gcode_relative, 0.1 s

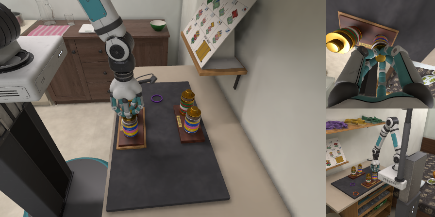R 414 -54 985, 0 0 -100, -62 -79 0, 21, tips 0 -18 147, 15 -10 146, 14 12 146, -6 18 147, -19 -1 146. Base. Camera 473 -573 1464, 10 73 -67, 99 -11 3

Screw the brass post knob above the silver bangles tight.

G91 G1 X0.0 Y0.0 Z0.0 A0.0 B0.0 C0.0 S5.6
M100 (index) 0.7 2.0 0.7
M100 (middle) -1.6 1.6 1.4
M100 (ring) -1.6 -0.8 0.9
M100 (little) 0.9 -1.5 0.7
